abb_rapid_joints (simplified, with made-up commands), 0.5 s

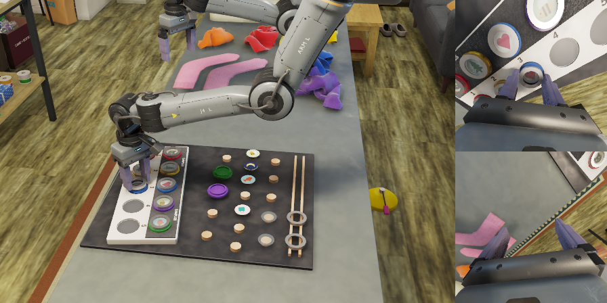R joints 15 4 -16 99 19 -114 32, 490 -188 237, 0 0 -100, 57 82 0, 94. L joints 18 2 -3 64 -15 -81 -20, 520 225 49, 0 0 -100, 60 80 0, 47. Torso joints 713. Base. Camera 120 1257 859, 13 -82 -56, -99 -15 -1
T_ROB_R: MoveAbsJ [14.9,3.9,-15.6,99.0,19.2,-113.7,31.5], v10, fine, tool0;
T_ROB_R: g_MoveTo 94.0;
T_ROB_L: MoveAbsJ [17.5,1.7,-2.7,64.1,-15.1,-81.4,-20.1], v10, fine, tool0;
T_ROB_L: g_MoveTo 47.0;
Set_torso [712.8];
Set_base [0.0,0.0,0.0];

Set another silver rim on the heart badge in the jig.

T_ROB_L: MoveAbsJ [17.6,1.8,-3.0,63.2,-15.0,-80.5,-20.1], v20, fine, tool0;
T_ROB_L: g_MoveTo 37.4;
Set_base [0.0,0.1,0.0];
